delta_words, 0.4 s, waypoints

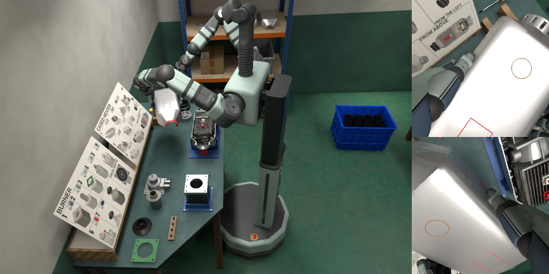R -272 944 1384, -87 37 -32, 45 86 -22, 25, tips 47 87 63, 22 121 81, 3 129 85, -15 121 82. L -299 953 1346, 79 53 29, 59 -80 -14, 25, tips 47 -87 63, 23 -121 81, 3 -129 86, -15 -121 83. Base. Camera 2060, -5 68 73, 100 7 0

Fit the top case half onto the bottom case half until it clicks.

R left 3 up 2 tipleft 1 close 3t500500500i501498502m500495506r500498502 L right 4 away 1 tipright 1 close 3t500500500i499506506m500501501r499501501 B495501496
